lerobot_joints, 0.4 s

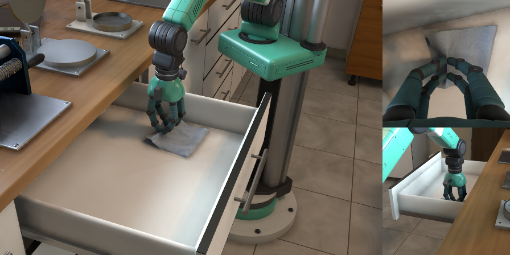R joints -24 49 79 0 52 -93, 590 232 767, 0 0 -100, -45 89 0, 0, tips 18 -7 148, 18 9 148, -18 8 148, -18 -7 148. Torso joints 656. Camera 1143 1090 1433, -50 -67 -55, -82 57 5
{"j1.pos": -23.7, "j2.pos": 48.9, "j3.pos": 78.8, "j4.pos": -0.1, "j5.pos": 52.2, "j6.pos": -93.2, "grip.pos": 0, "thumb_x.pos": 18.4, "thumb_y.pos": -6.7, "thumb_z.pos": 147.5, "index_x.pos": 18.4, "index_y.pos": 8.6, "index_z.pos": 148.1, "middle_x.pos": -18.4, "middle_y.pos": 7.9, "middle_z.pos": 148.0, "ring_x.pos": -18.4, "ring_y.pos": -6.6, "ring_z.pos": 148.2, "t1.pos": 655.6}

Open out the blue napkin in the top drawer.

{"j1.pos": -25.2, "j2.pos": 47.0, "j3.pos": 77.7, "j4.pos": 0.0, "j5.pos": 55.2, "j6.pos": -91.8, "grip.pos": 0, "thumb_x.pos": 18.4, "thumb_y.pos": 3.5, "thumb_z.pos": 143.1, "index_x.pos": 18.4, "index_y.pos": -6.7, "index_z.pos": 141.7, "middle_x.pos": -18.4, "middle_y.pos": -5.9, "middle_z.pos": 141.5, "ring_x.pos": -18.4, "ring_y.pos": 8.3, "ring_z.pos": 141.6, "t1.pos": 655.7}
